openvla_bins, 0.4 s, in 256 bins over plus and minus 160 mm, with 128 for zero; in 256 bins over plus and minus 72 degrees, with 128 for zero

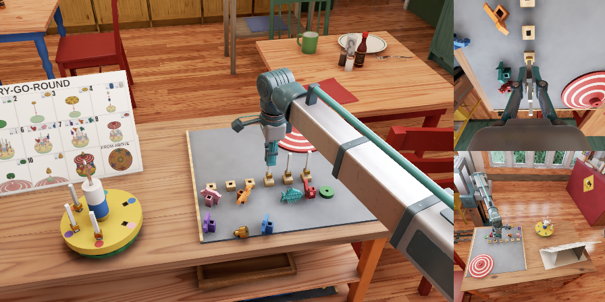R 118 21 1076, 1 78 63, -16 -62 77, 8. Base. Camera 1649, -1 -78 -63

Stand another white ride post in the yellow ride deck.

105 97 95 128 128 128 0 128 128 128
